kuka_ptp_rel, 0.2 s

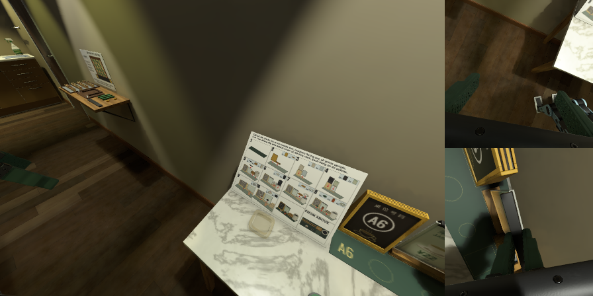R joints 91 96 -80 104 75 -64 -47, 415 -612 207, 32 -19 -93, 80 -47 38, 13. L joints 145 99 -92 130 -78 94 -166, 344 421 393, 39 -15 -91, -35 -94 0, 110. Torso joints 461. Base. Camera 166 10 632, 78 9 -62, 12 -99 0

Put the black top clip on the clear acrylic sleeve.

R: PTP_REL {A1 -0.08, A2 -1.17, A3 0.18, A4 -1.95, A5 0.61, A6 -0.22, A7 -1.06}
R: GRIP(0.0)
L: PTP_REL {A1 -0.05, A2 -0.15, A3 -0.06, A4 -0.07, A5 -0.05, A6 -0.07, A7 0.05}
